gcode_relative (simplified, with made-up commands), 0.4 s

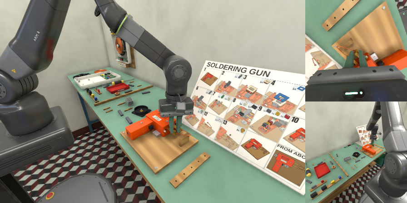R 482 -382 65, 0 0 -100, -84 54 0, 14. Base. Camera 179 -667 402, 52 72 -47, 79 -61 -5

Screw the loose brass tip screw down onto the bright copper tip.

G91 G1 X0.0 Y0.0 Z0.0 A0.1 B0.1 C5.5 S22.5
